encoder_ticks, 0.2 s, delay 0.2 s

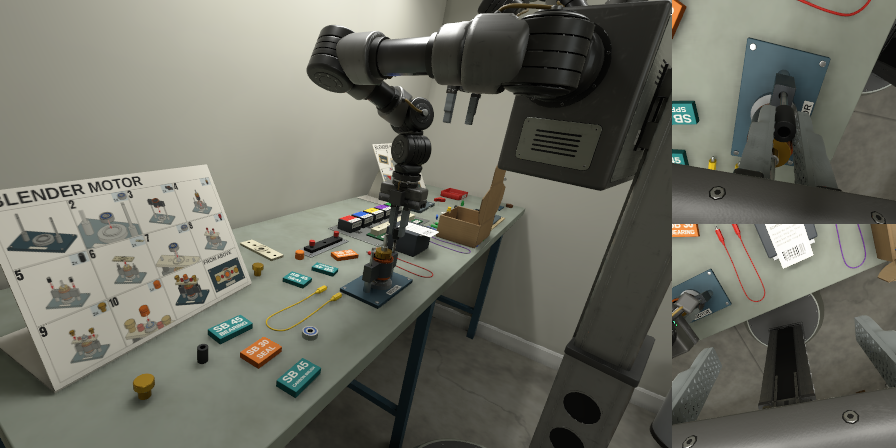R joints 142 12 -118 128 -46 31 -154, 376 -94 429, 0 0 -100, 0 -100 0, 110. L joints 89 14 -117 125 -67 -15 119, 362 124 142, -1 0 -100, -98 -19 1, 16. Torso joints 913. Base. Camera -152 878 447, 66 -68 -32, -68 -72 11
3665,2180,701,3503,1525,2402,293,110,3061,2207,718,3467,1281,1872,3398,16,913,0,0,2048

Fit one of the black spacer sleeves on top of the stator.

3665,2180,701,3503,1525,2402,293,110,3009,2205,699,3420,1296,1831,3354,0,913,0,0,2048
